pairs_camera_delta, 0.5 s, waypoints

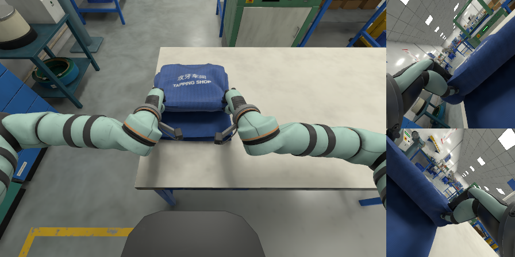R 102 -76 506, -7 2 100, -12 -99 2, 3, tips 17 27 105, 18 44 106, 3 42 105. L -97 -79 507, 0 2 100, 0 100 -2, 3, tips 10 -25 105, 18 -41 105, 2 -41 107. Base. Head 0 48. Camera 1305, 0 -52 -85

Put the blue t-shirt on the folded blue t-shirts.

R: position x=-1 y=+18 z=+2 grip=-3 thumb thumb_x=-2 thumb_y=+26 thumb_z=-11 index index_x=-3 index_y=-18 index_z=-9 middle middle_x=+1 middle_y=-8 middle_z=-4 | L: position x=+0 y=+19 z=+1 grip=-3 thumb thumb_x=+5 thumb_y=-26 thumb_z=-10 index index_x=-2 index_y=+15 index_z=-7 middle middle_x=+3 middle_y=+11 middle_z=-6 | base forward=+0 left=+0 turn_left=+0.0 | head pan=+0.0 tilt=+0.4
